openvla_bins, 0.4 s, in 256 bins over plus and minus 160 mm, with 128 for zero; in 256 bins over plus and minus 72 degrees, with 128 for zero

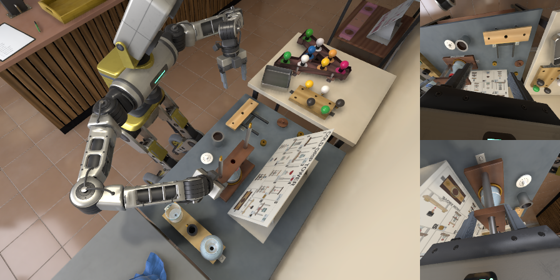R 29 152 879, 38 3 92, -76 -56 33, 61. L 106 -250 972, 19 72 67, 87 -44 22, 83. Base. Camera 1729, -2 -49 -87

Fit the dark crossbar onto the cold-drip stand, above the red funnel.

128 128 128 128 128 128 175 128 128 128 128 128 128 192 128 128 128
